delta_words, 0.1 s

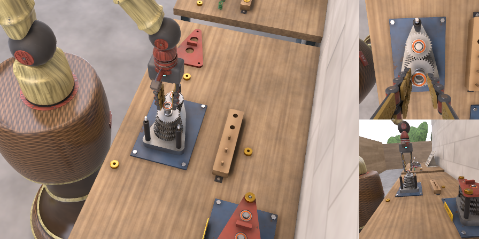R -36 1007 805, 1 100 0, 96 0 -28, 30. Camera 2018, 0 80 59, 100 0 0

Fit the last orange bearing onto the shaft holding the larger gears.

R down 2 close 8
